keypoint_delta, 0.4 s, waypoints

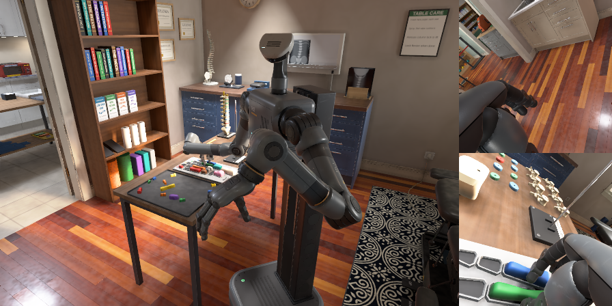R -153 789 1695, 3 100 5, 84 -5 54, 10, tips 17 28 124, 25 65 125, 6 45 69, -13 40 62. L -16 434 575, 0 100 0, 95 0 32, 96, tips 17 13 122, 29 -106 123, 6 -107 125, -18 -107 121. Base. Camera 833, 0 39 92, 100 1 0

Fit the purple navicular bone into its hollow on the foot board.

R500494499497500498504499503t500499500i500500500m500499506r500500504 L500500500 B500500500
